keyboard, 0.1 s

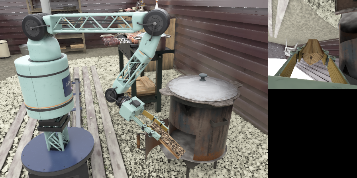R 122 655 944, 73 40 -56, 60 1 80, 68. Base. Camera 1052, -1 40 92, 100 2 0

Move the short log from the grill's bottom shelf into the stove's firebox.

> d4 f4 s10 q3 x8
